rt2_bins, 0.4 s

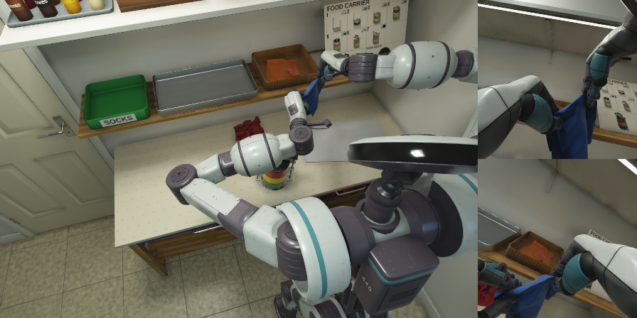R 666 -135 1315, 34 4 -94, 94 -7 34, 0, tips 17 41 154, 30 57 153, 6 63 155. L 635 -55 1253, 68 -58 -46, -72 -39 -57, 0, tips 20 -45 154, 25 -64 155, 6 -64 155. Base. Camera -142 396 2036, 57 -13 -81, -25 -97 -2

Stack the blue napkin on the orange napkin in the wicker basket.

0 128 128 128 128 128 128 255 128 128 128 128 128 128 128 128 128 133 137 140 151 148 104 255 128 128 128 128 128 128 128 128 128 128 128 128
